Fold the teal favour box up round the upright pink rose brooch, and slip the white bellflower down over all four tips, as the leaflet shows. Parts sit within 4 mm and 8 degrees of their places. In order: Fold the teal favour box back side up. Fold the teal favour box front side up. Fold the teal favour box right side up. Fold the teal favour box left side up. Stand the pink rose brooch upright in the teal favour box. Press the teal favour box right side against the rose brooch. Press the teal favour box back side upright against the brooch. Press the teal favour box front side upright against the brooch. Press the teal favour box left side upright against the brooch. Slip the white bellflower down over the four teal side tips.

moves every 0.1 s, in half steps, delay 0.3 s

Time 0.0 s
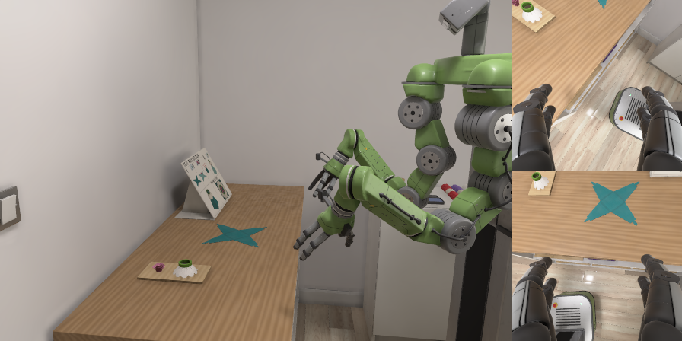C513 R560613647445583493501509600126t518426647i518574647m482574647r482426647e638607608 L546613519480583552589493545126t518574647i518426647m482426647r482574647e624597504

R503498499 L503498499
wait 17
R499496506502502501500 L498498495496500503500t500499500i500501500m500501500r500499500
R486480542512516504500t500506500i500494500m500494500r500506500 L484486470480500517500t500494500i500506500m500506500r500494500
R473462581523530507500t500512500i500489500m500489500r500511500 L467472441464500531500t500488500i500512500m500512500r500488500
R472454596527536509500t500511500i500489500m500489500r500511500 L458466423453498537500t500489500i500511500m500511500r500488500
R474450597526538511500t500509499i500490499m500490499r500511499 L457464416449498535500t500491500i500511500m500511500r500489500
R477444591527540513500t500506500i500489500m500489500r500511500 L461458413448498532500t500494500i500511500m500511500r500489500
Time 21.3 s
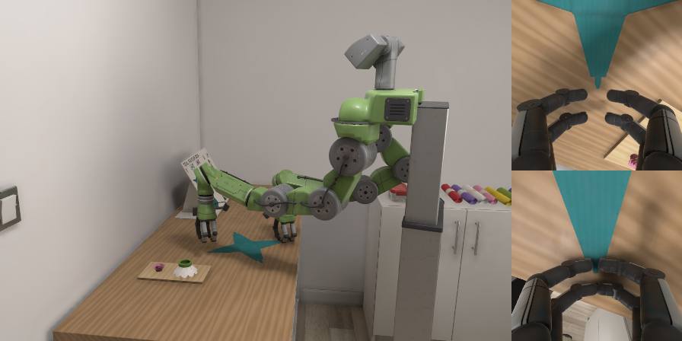C513 R529663647502600500464501593006t518488630i518510630m482506630r482494630e604606638 L453652618498600499536500407024t518520630i518480631m482480631r482520631e519599579

hold
L502500501500500500500
hold
L501510498
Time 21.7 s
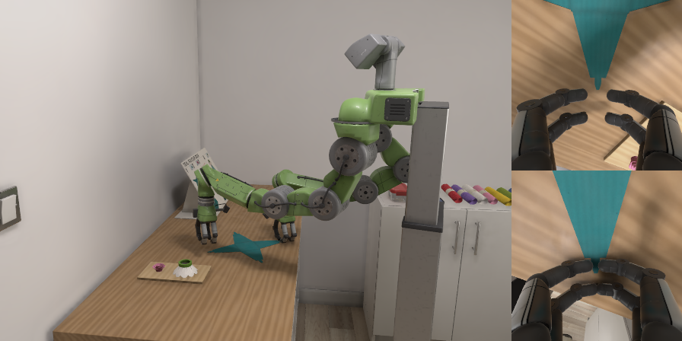C513 R529663647502600500464501593006t518488630i518510630m482506630r482494630e604606638 L453652618497600499536500407024t518520630i518480631m482480631r482520631e520600578

L502528496
L503540495
L502540496
L502532496
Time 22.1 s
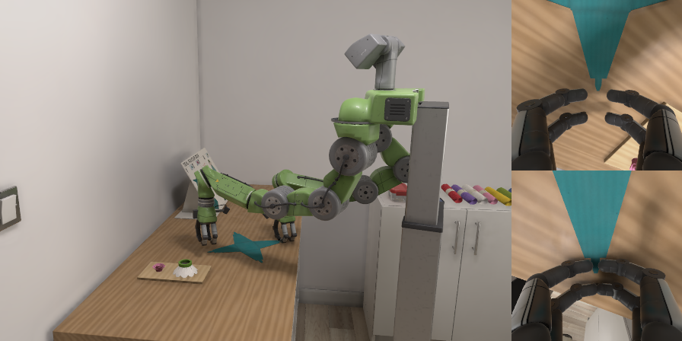C513 R529663647502600500464501593006t518488630i518510630m482506630r482494630e604606638 L453654618498600499536500407024t518520630i518480631m482480631r482520631e520601579

L503522499
L503514499
L503508499
L503506499
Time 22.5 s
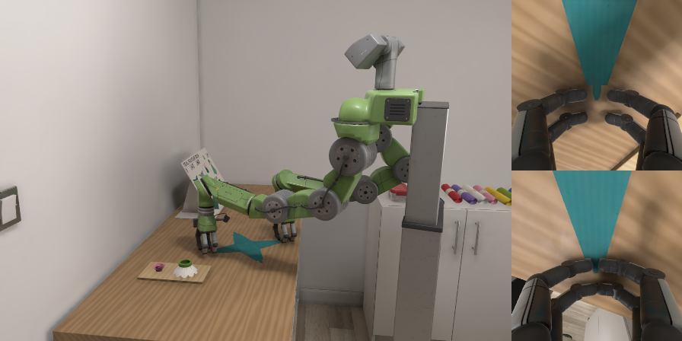C513 R529663647502600500464501593006t518488630i518510630m482506630r482494630e604606638 L453662618498600499536500407024t518520630i518480631m482480631r482520631e520604578

hold
hold
Lt500494501i500505501m500505500r500495500
L503504499
Lm500505500r500495500
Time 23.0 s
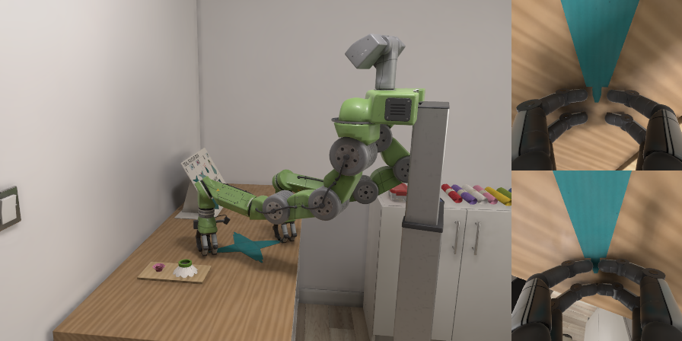C513 R529663647502600500464500593006t518488630i518510630m482506630r482494630e604606638 L453663618497600499536500407024t518520630i518480630m482480631r482520631e521605578

Lt500497500i500505500m500505500r500495500
L503502499i500505500m500505500r500495500
Lt500498500i500505500m500505500r500495500
Lt500497501i500504501m500505500r500495500
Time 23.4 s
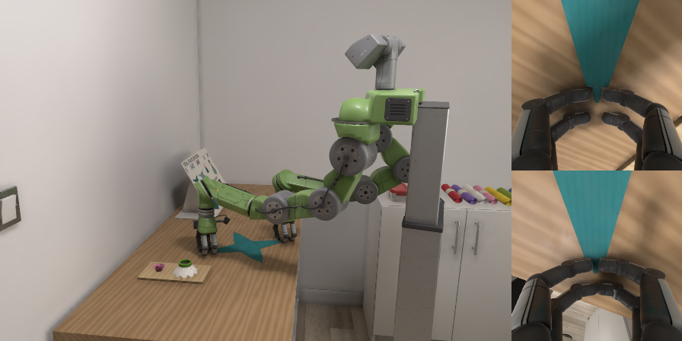C513 R529663647502600500464501593006t518488630i518510630m482506630r482494630e604606638 L453663618498600499536500407013t518514630i518485630m482485631r482515631e520605578

Lt500497501i500504501m500505500r500495500
Lt500501501i500500501m500505500r500495500
Lt500500499i500502499m500502499r500498499
Lt500497498i500505497m500504497r500497497
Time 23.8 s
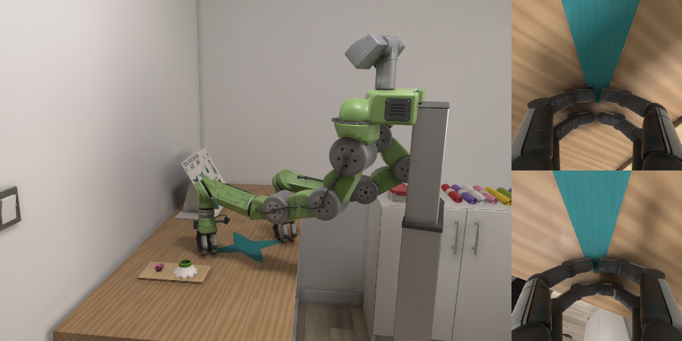C513 R529663647502600500464501593006t518488630i518510630m482506630r482494630e604606638 L453663618498600499536500407006t518512631i518490631m482491631r482509631e521605578

Lt500497498i500505497r500496497
Lt500496498i500506497m500505497r500495497
Lm500504498r500496498
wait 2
R501488498 L504488497
R499472497503500499500e491500500 L505474498
R495458497e486504502 L508460502
R489452495e479500501 L513454504
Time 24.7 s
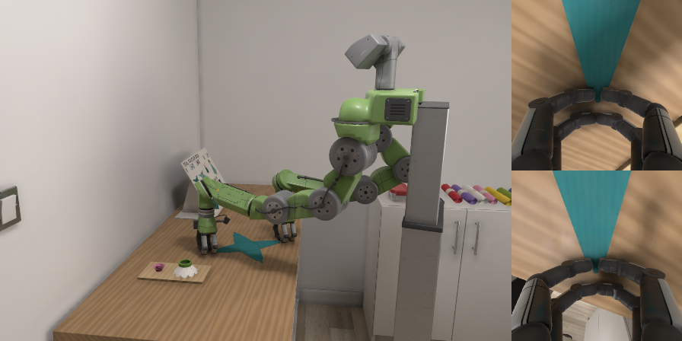C513 R529663647502600500464501593006t518488630i518510630m482506630r482494630e604606638 L453663618498600499536500407006t518512630i518490631m482494630r482506630e521605578

R484450492e475492501 L517450506501500498500e501486503
R479452492498500504500e474492503 L523454507500500496500
R476458490496500507500t500505497i500495498e479498503 L527460509502500492500e500490504
R474462489496500512500e481504502 L529460510504500488500
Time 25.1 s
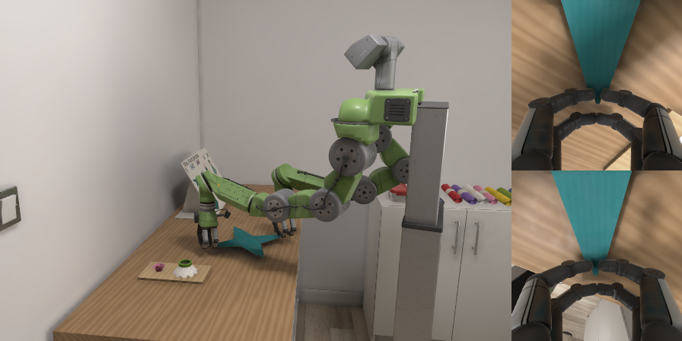C513 R528656647503600502464500593006t518488631i518510630m482506630r482494630e602606638 L454656618497600499536500407006t518512631i518490631m482494630r482506630e521603578

R470466488496500513500e481510502 L532466512505500485500
R469468487496500513500e479510503 L534468512505500485500
R467474486494500513500 L537474512504500487500
R469480487494500513500 L534480512504500487500
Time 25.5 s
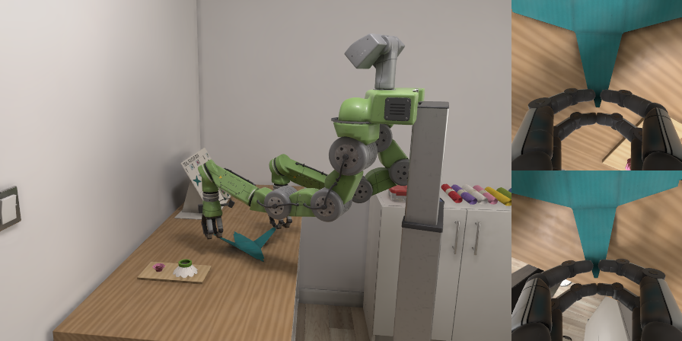C513 R523647645498600500464500593006t518488631i518510631m482506630r482494630e598606639 L460647620502600501536500407006t518512630i518490631m482494630r482506630e522600578

R470484488496500512500t500503498 L532484512504500487500
R472488488497500510500t500502499i500496498m500498499r500502499 L530486511504500488500
R477492488496500509500 L527492509504500493500m500503498
R482494491496500507500 L521496506503500495500t500497499i500504498m500502499r500498499
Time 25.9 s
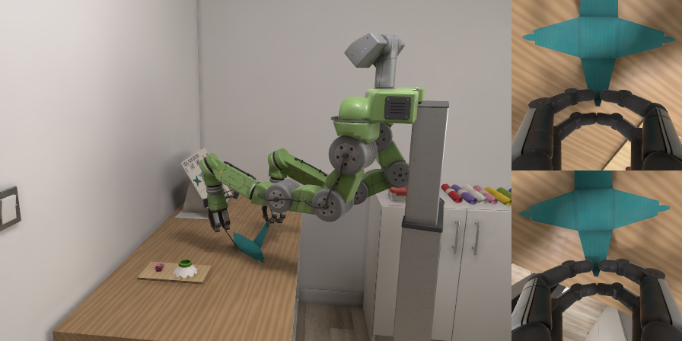C513 R515641642489599496464500593006t518489630i518510631m482506630r482494630e594607639 L467642623512599505536500407006t518512630i518490631m482494630r482506630e523595578

R486496493499500506500 L520496505501500494500
R491498496 L514498503
R506502501500500500500 L497502496500500500500
R522504509503500495500 L480506490499500506500
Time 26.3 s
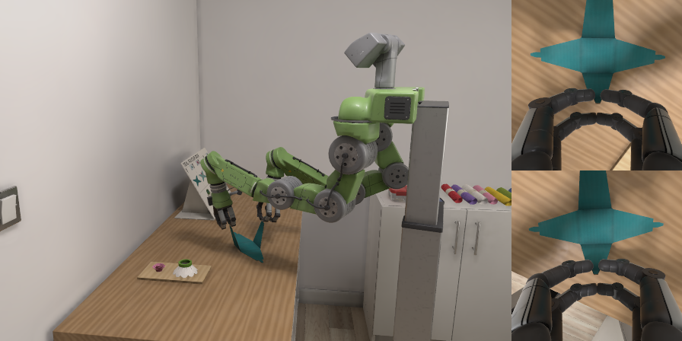C513 R510640640483598493464500593006t518488631i518510631m482506630r482494630e592608639 L473640625518598507536500407006t518512630i518490631m482494630r482506630e525592578

R538512514504500488500e506500501 L465512485496500512500e488506501
R549520518505500485500e516500499 L453518481494500517500
R555530519507500481500e525494499 L448528479493500519500i500505498
R553534520508500479500t500501500i500498499m500497499r500503499e521496499 L450534479492500521500i500506497m500503498r500497498e492522503
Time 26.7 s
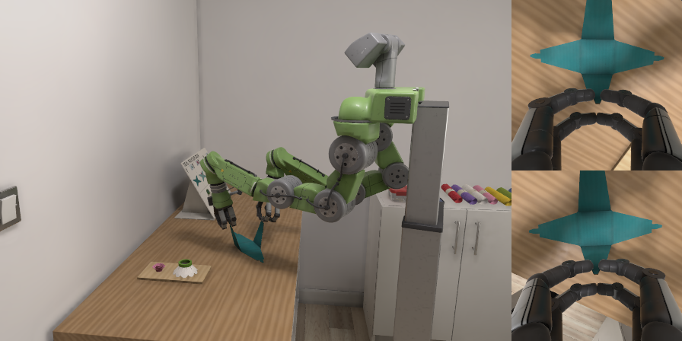C513 R510640640483598494464499593006t518488630i518510631m482506630r482494630e592608639 L472640625518598507536500407006t518512631i518490631m482494630r482506630e524592578

R532524512t500502501i500499501m500499501r500501501e506498501 L469524487t500496498i500507497m500504498r500496498e497522501
R513508502503500495500t500504501i500497501m500498501r500503501 L489506495m500505498r500495498
R503500499t500504501r500503500 L501498498500500504500i500507496
Rt500501499i500499499m500497498 Lt500495497
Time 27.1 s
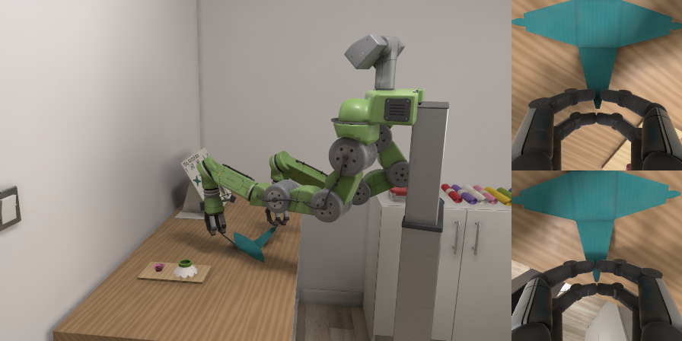C513 R521646644495600498464500593000t518490630i518507629m482506630r482493630e597608639 L461646621506600501536499407006t518512631i518490631m482494630r482506630e522596579

Rt500502498i500496498m500494497r500505497
Lt500496498i500506497m500504498r500496498
Rt500500499i500499499m500497498r500502498 Lt500498499i500503499m500502499r500498499
Rt500494500i500506500m500505499r500495499 Lt500501500i500499500m500499500r500501500
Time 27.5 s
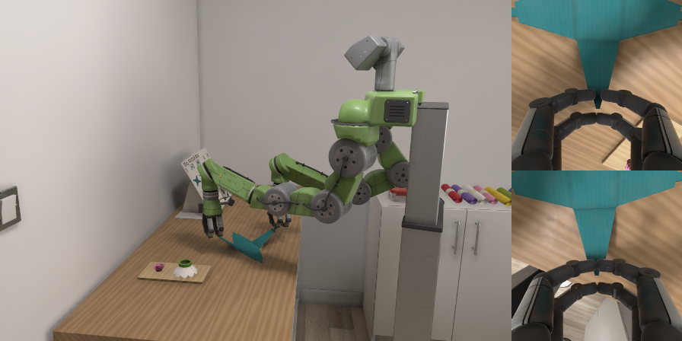C513 R523647645498600500464500593000t518493631i518506631m482507632r482494632e597607639 L460647620503600501536500407006t518512631i518490631m482494630r482506630e522598578

Rt500489501i500513500m500512499r500488499
Rt500489501i500514500m500513500r500487500 Lt500502500i500498500m500498500r500502500
Rt500493500 Lt500505500i500495500m500493500r500507500
Lt500509499i500490499m500488500r500512500
Rm500502500 Lt500506499r500511500
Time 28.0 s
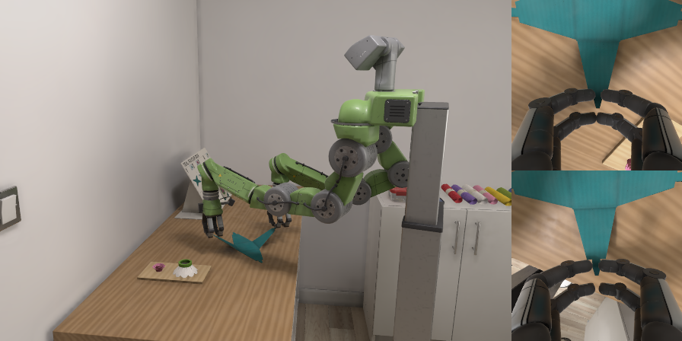C513 R523647645498600500464500593013t518485631i518513630m482513630r482487630e597607639 L460647620503600501536500407007t518513631i518490631m482493631r482507630e522598578

hold
Li500498500
hold
hold
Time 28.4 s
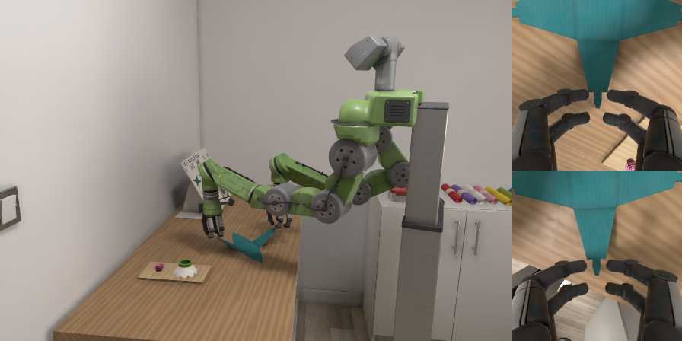C513 R523647645498600500464500593024t518480631i518520630m482520631r482480631e597607639 L460647620503600501536500407023t518520630i518481630m482482630r482518630e522598578

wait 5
R512488504 L492488494
R524476510e514494503 L479476487
R516474521500490500500e501500503 L487472478500490500500
R496482530501474498500 L507480468499474502500
R474490538502460496500 L529492459498460504500
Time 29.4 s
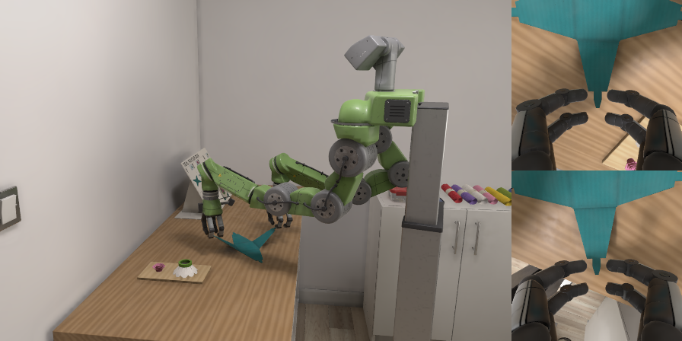C513 R523646645498600500464500593025t518480631i518520630m482520631r482480631e598607639 L459646620503600501536500407025t518521630i518480630m482480631r482520630e521598578

R460498545504450497500 L546500453496450503500
R451500549503446499500 L552502450497446501500
R451502549503446499500e443494521 L552502450497446501500e528506480
R450502547503446499500e445490522 L554504451496446500500e553508466
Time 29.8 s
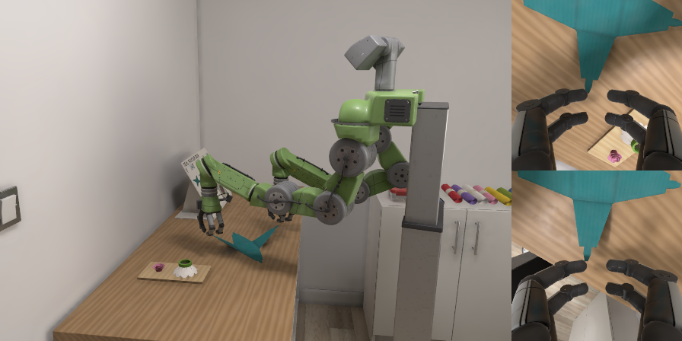C513 R523642651499600500449500586025t518480631i518520630m482520631r482480631e595606640 L460642614501600501552500414025t518521630i518480630m482480631r482520630e524596575

R448504546503444499500 L557504453496444503500e558504464
R445506539503444499500 L559508458497444501500e556510468
R442510531504446502500e446492518 L562510466498446499500e552520472
R437512520503446504500e449482513 L567514478498446499500e550518476
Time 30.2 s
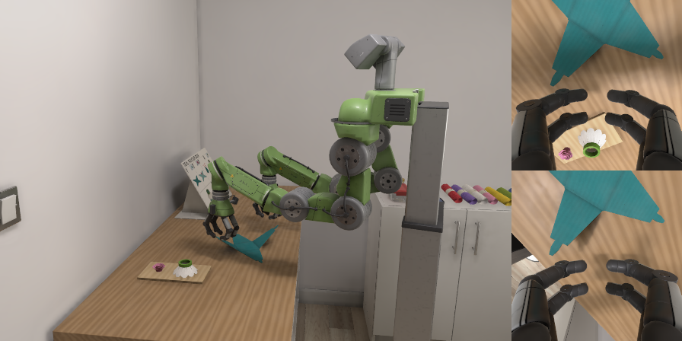C513 R512643662501600501419501559025t518480631i518520630m482520631r482480631e583605644 L470643603499600499581500441025t518521630i518480630m482480631r482520630e536599567

R433516513501444503500e472490506 L572518487498446499500e552520477
R430520505501444503500 L575524493499446497500
R426520501501446503500 L575524497499444497500
R428520500501448503500 L573524496499446497500
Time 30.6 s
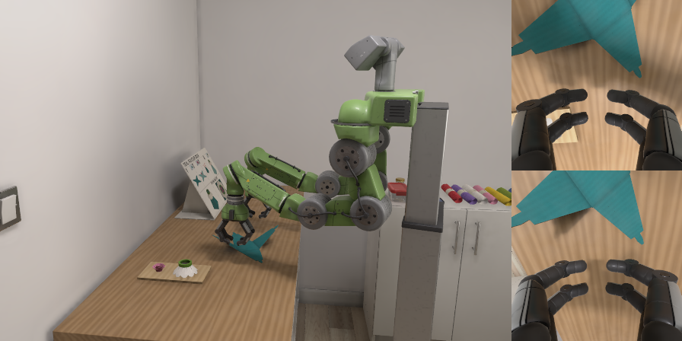C513 R499645669502600502402501522025t518480631i518520630m482520631r482480631e570603648 L483645596498600498598501479025t518521630i518480630m482480631r482520630e549603560

R435522501501450503500 L569522496499450497500
R451514500503462504500 L552514499501464498500
R474506498502480505500 L528508498501482498500
L512504499499492497500
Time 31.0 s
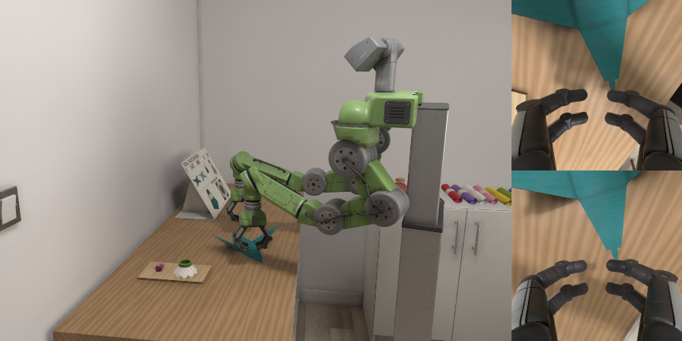C513 R484650670501600502402502482025t518480631i518520630m482520631r482480631e557601651 L499650595500600497598501519025t518521630i518480630m482480631r482520630e561605554

hold
L503498499500500500500
R501500498500500500500
L503500499
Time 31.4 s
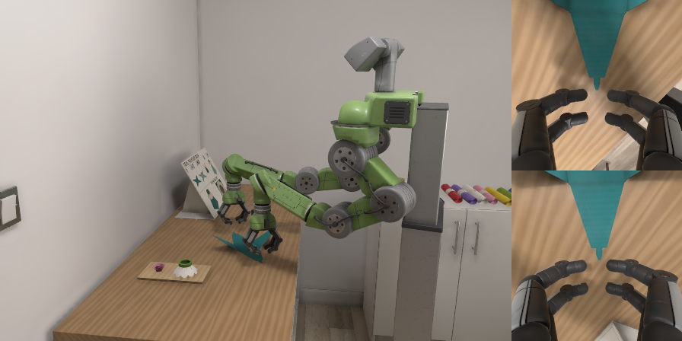C513 R477652670499600502407500464025t518480631i518520630m482520631r482480631e552601651 L506652595501600498593500536025t518521630i518480630m482480631r482520630e566606551

hold
R499512497500498500500e497498501 L503514499e497518501
R497532496 L501534498500498500500
R497542496500498500500 L501544498
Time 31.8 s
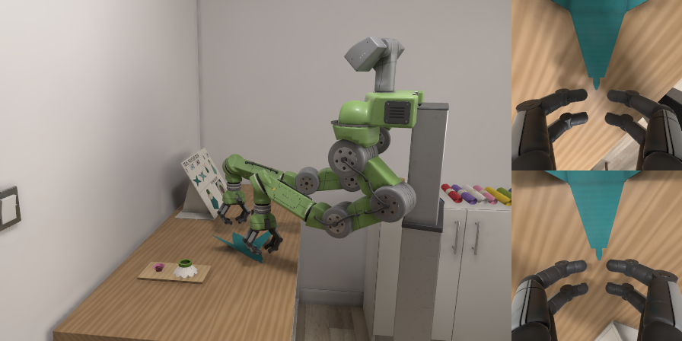C513 R477652670499600502407500464025t518480631i518520630m482520631r482480631e552601651 L506652595501600498593500536025t518521630i518480630m482480631r482520630e566606551

R497538496 L501540498
R499530497 L503530499
R501520498 L503522499
R503512499 L503514499
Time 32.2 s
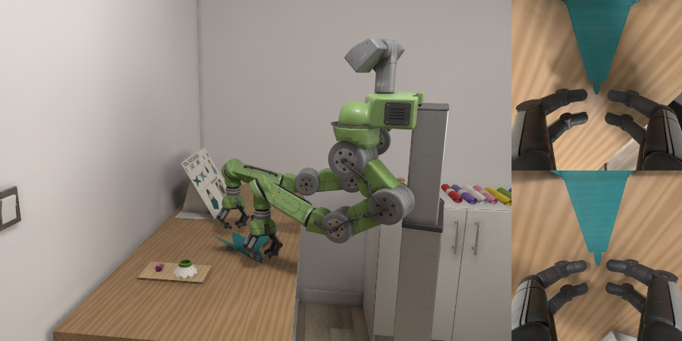C513 R476658670500600502407500463025t518480631i518520630m482520631r482480631e551602651 L506658594501600497593500537025t518521630i518480630m482480631r482520630e566610551

R503508499 L503508499
L503506499
Ri500500501
Lt500500501i500500501
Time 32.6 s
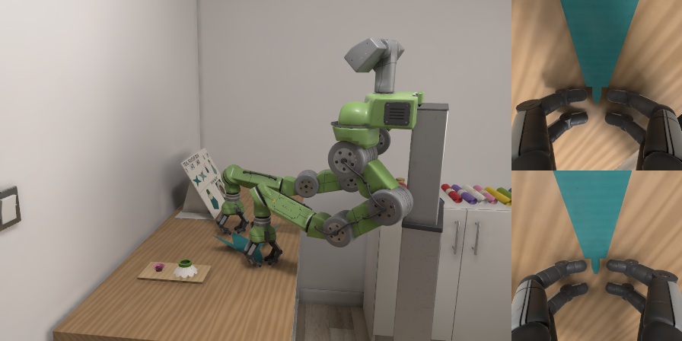C513 R476663669499600502407500463025t518480631i518520630m482520631r482480631e551604651 L506663594501600497593500537024t518520630i518480630m482480631r482520630e566613550

hold
R502504501t500501501i500499501m500499500r500501500 Lt500498501m500501500r500499500
Rt500505501i500495501m500495500r500505500 L503504499t500495501i500504501m500505500r500495500
L503502499
Rt500504500i500495500m500495500r500505500 Lm500505500r500495500
Rt500503500i500495500m500495500r500505500 L503502499t500497500i500505500m500505500r500495500
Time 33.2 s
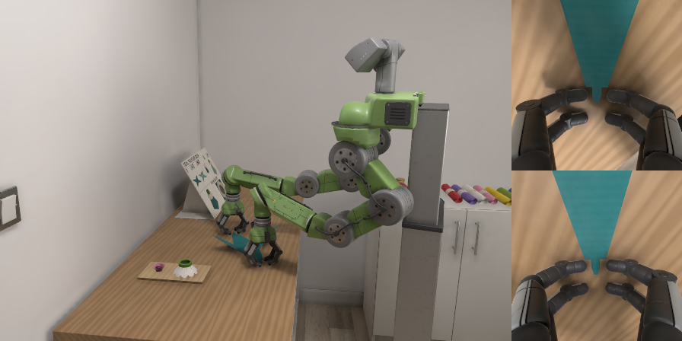C513 R475663669499600502407500463024t518480630i518520630m482520631r482480631e551604651 L506664594501600498593500537024t518520630i518480630m482481630r482520630e566613550

Ri500495500m500495500r500505500 Lm500505500r500495500
R503504499t500502501m500495500r500505500 Lt500497500i500505500m500505500r500495500
Rt500503501i500496501m500495500r500505500 Lt500497500i500504500m500505500r500495500
R503506499t500503501i500496501m500495500r500505500 Lt500497501i500504501m500505500r500495500
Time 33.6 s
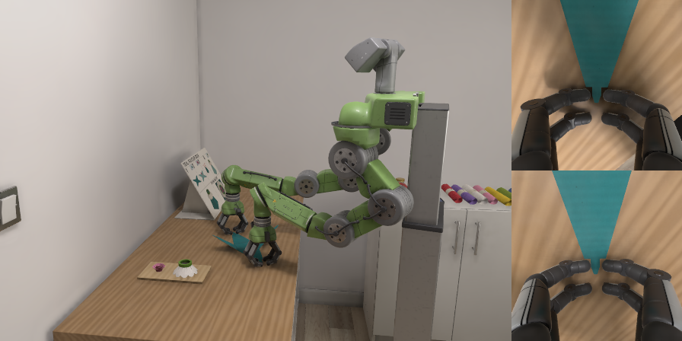C513 R475663669499600502407500463013t518486630i518514630m482514631r482486631e551604651 L506663594501600498593500537015t518515630i518484630m482486630r482514630e566613550

Rt500504501i500496501m500495500r500505500 Lt500497501i500504501m500505500r500495500
R503506499t500500499i500498499m500499499r500501499 Lt500501500i500501500m500501499r500499499
Rt500502498i500495497m500497497r500503497 Lt500498498i500504497m500503497r500497497
R503506499t500503497i500495496m500496496r500504496 Li500505497m500504497r500496497
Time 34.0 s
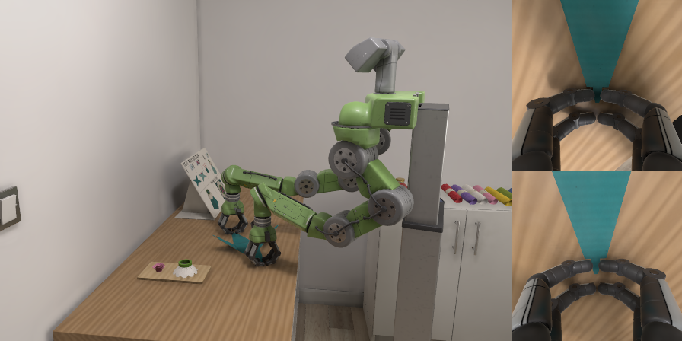C513 R475663669499600502407500463007t518488631i518510631m482508631r482492631e551604651 L506663594501600498593500537007t518512630i518489630m482492631r482508631e566613550

Rt500504498i500494497m500495497r500505497 L503500499t500496498i500506497m500505497r500495497
Rm500496498r500504498 L503500499
Rt500504499i500494498 Lm500504498r500496498
hold
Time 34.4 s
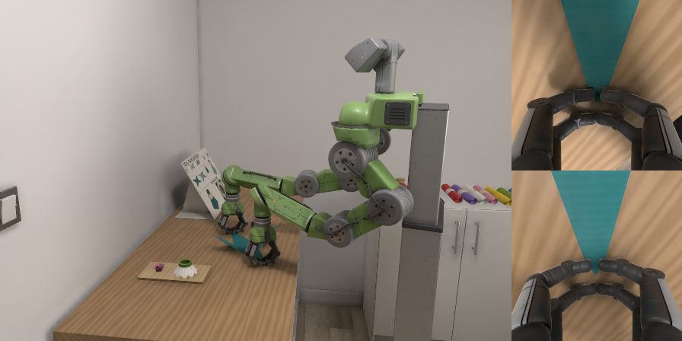C513 R475663669499600502407500463007t518487630i518510630m482506629r482493629e551604651 L506663594501600498593500537006t518512630i518490630m482494630r482507629e566613550

hold
R505494498 L502492501
R505480498 L502478501
R504464493502498501500 L500462504e492488507
R505454489 L497452510e485492513
R508452484500500500500e497488496 L495450515e481490515
R510454480496500498500 L493452519502500501500e480488517
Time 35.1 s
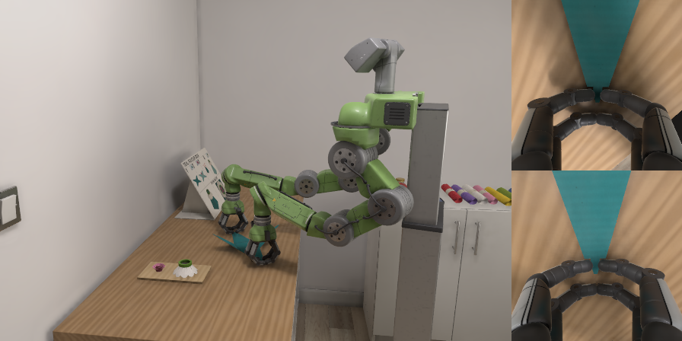C513 R476662669499600502407500463006t518488631i518510631m482506629r482494629e551604651 L506662594501600497593500537006t518512630i518489630m482494629r482506629e566612550

R511456479493500496500e498488499 L491456522505500503500e481492515
R511460474489500495500e496492500 L489460526511500505500e486496511
R512466470487500494500 L489464530513500504500e488498510
R514468467486500493500 L489466535513500504500
